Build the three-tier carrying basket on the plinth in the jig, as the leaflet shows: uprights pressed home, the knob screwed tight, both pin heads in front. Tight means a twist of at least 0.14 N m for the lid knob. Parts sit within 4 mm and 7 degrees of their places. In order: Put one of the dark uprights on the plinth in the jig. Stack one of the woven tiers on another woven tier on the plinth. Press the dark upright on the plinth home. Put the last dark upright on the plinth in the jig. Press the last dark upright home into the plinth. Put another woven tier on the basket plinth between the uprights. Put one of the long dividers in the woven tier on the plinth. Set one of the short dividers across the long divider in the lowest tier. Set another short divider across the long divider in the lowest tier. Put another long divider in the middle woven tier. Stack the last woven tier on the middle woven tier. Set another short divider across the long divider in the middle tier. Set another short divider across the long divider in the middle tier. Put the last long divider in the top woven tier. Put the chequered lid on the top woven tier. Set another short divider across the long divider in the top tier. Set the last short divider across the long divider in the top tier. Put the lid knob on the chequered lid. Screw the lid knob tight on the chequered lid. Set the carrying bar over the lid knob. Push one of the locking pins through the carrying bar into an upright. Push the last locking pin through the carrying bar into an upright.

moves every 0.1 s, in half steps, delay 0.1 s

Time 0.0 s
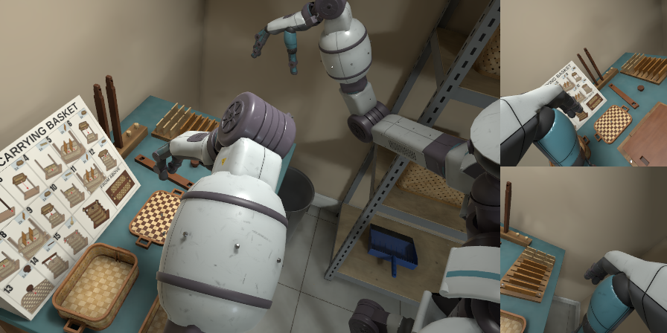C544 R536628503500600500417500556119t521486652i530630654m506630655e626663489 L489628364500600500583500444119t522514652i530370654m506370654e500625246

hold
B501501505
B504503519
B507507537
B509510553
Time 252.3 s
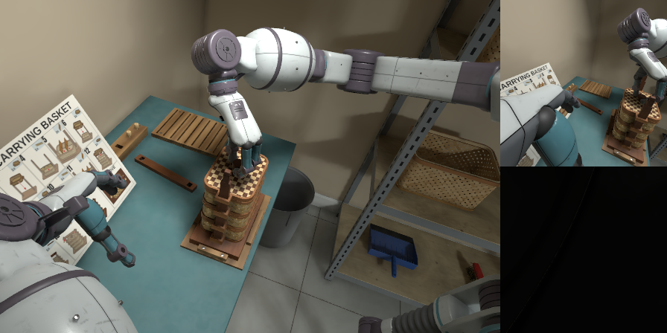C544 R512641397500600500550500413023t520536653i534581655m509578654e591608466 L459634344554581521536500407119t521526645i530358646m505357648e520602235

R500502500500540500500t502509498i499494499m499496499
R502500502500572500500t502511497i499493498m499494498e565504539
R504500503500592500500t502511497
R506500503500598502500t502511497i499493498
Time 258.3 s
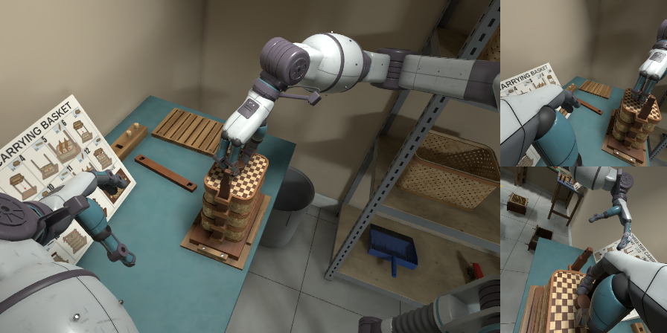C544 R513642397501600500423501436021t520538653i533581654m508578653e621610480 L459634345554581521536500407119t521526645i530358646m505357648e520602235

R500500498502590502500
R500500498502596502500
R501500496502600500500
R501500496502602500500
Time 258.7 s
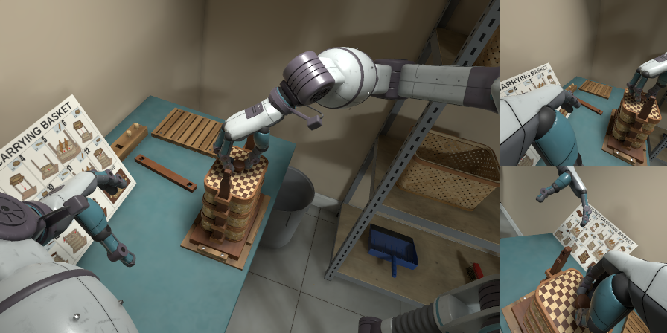C544 R513642397501600499401501488021t520539653i533581654m508578653e620617476 L459634345554581521536500407119t521526645i530358646m505357648e520602235

R499500496502578500500t504510497
R498500498504538501500
hold
hold
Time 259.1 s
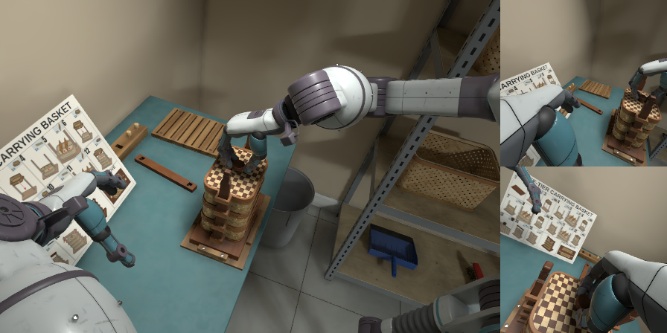C544 R513642396500600498412501547021t520538652i533580654m508578653e610626466 L458635344554581521536500407119t521526645i530358646m505357648e520602235

Rt503510498
Rt501504499i500497499m500499500
R500498500500492498500t499500500i500499500m500501500
R500498500500458498500t500499500i500501500
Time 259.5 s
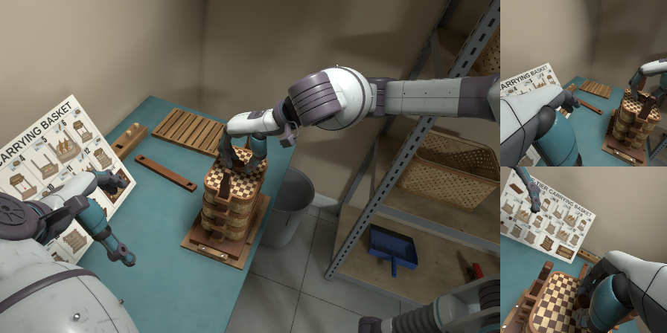C544 R513642396500600500412500548021t520538653i534581655m508578653e609626466 L459634345554581521536500407119t521526645i530358646m505357648e520602235

R500500500500422500500m500501500
R502500502498402500500i500501500
R501498504498398500500
R497498504496404501500
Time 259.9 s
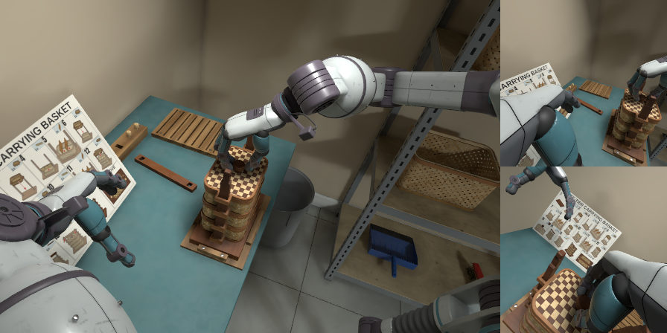C544 R513642396501600501400501502024t520536653i534582655m508580654e618619474 L459634345554581521536500407119t521526645i530358646m505357648e520602235

R496498501496410501500
R498500502496412499500
R498498502498414500500
R495498503498414500500i500499500
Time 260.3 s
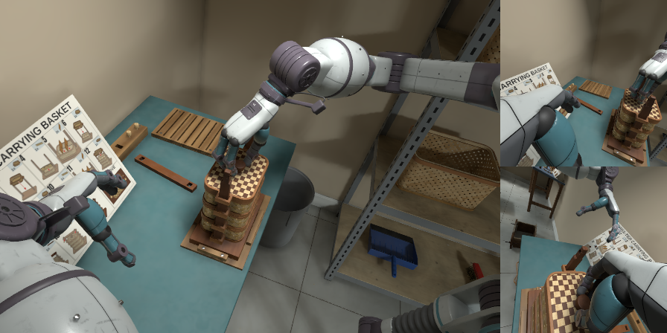C544 R513642397501600501421501439024t520536653i534582655m508580654e621611480 L459635344554581521536500407119t521526645i530358646m505357648e520602235

R496500501498410498500
R496502499498406498500
R496500499498404498500
R496500497500400498500
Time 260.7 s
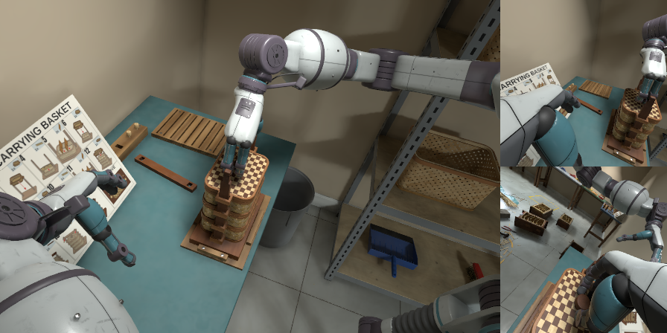C544 R512642397500600500474500403024t520536653i534582655m508580654e611610476 L459634345554581521536500407119t521526645i530358646m505357648e520602235

R496500497500398498500
R498498498501406496500
R498498498503442496500i499498499e442484470
hold
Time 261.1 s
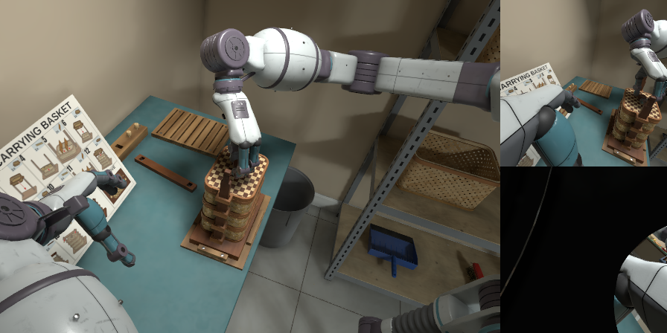C544 R512642397500600499544499410024t520536653i534582655m508580654e593609467 L458635345554581521536500407119t521526645i530358646m505357648e520602235

hold
R502498502500500500500
hold
Rt501499500i500501500m501500501
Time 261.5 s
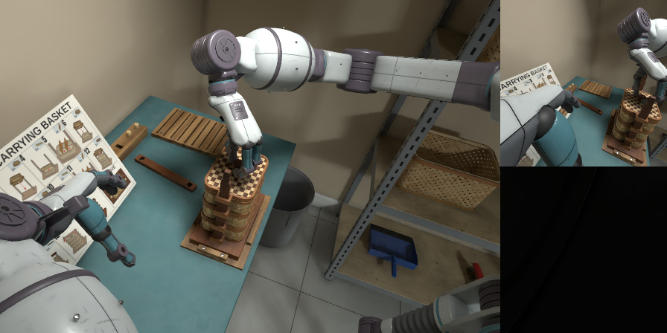C544 R512641397500600500552500414024t520536653i533582654m508580654e590607466 L459634345554581521536500407119t521526645i530358646m505357648e520602235

R498502498m501497501
R500502500500502500500i501501500
R500502500500504500500m500498500
R500502500500504500500t501504500i500499500m500499499
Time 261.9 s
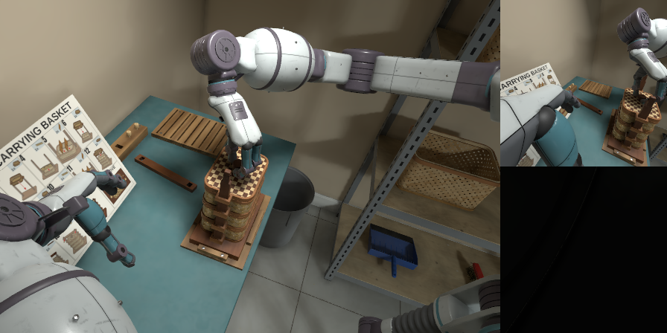C544 R512642397500600500551500414025t521535653i533583654m509578655e590607466 L458635344554581521536500407119t521526645i530358646m505357648e520602235

R500502500500504500500t501506499i500498500m500498499
R500502502500512500500t501504499m500499499
R502500502500542500500t501504499i500498500m500497499
R504500501500574500500t501505499i499497499
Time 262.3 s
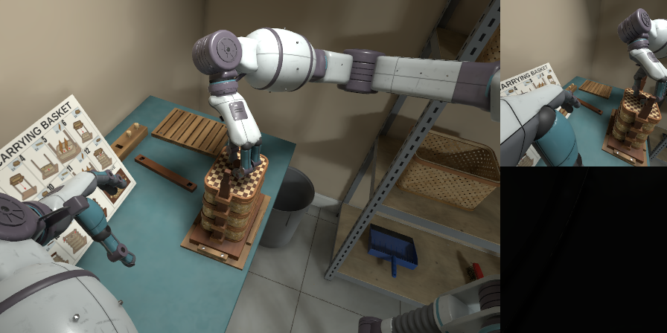C544 R512642397501600500547500412022t521537653i534582654m509578654e592608466 L458634345554581521536500407119t521526645i530358646m505357648e520602235

R506500503500594500500t501506499
R506500503500600502500t501507499i499496499m500497499e592500547
R504500501498598502500t502508498
R504500501497594504500t502510498i500495499m499496499
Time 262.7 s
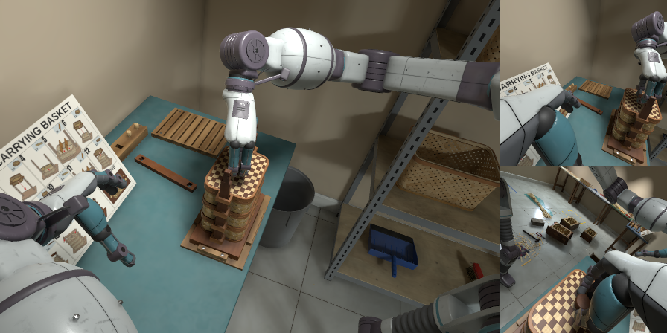C544 R512642397501600501486501401021t520538653i533581654m509577654e607609475 L459634345554581521536500407119t521526645i530358646m505357648e520602235

R504500499497590504500
R505500497498586502500i499494499m500495499e550512514
R503500496500586502500
R503500496500588502500e520530491
